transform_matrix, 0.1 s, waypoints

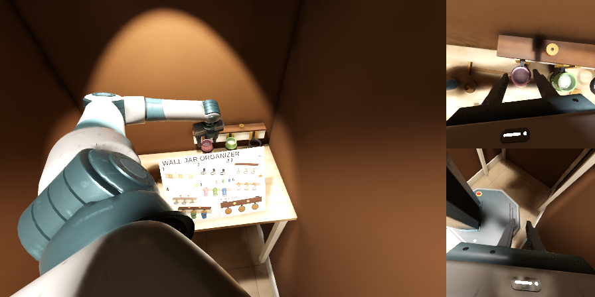R 188 -175 701, 18 56 -81, 98 -17 10, 30. L 506 635 977, 12 33 -94, 94 -33 0, 68. Base. Head 48 46. Camera 106 62 1651, 46 52 -72, 75 -66 0
right matrix: 0.083 0.981 0.177 0.188 0.809 -0.170 0.563 -0.175 0.582 0.096 -0.807 0.701; gripper: 0.030
left matrix: 0.312 0.943 0.119 0.506 0.885 -0.334 0.325 0.635 0.346 0.003 -0.938 0.977; gripper: 0.068
base: 0.000 0.000 0.000
head: 0.844 0.802

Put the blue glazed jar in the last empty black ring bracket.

right matrix: 0.083 0.981 0.177 0.188 0.808 -0.170 0.565 -0.176 0.584 0.096 -0.806 0.701
left matrix: 0.313 0.943 0.116 0.483 0.886 -0.334 0.323 0.630 0.343 0.001 -0.939 1.009
base: 0.000 0.000 0.001
